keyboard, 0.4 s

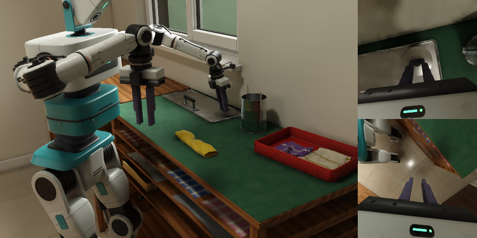R -125 440 1166, -1 100 0, 91 0 -41, 29. L 188 669 1891, 19 98 9, 43 0 -90, 24. Base. Camera 702, -2 35 94, 100 5 0

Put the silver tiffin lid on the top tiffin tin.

L> a1 r20 s2 x24
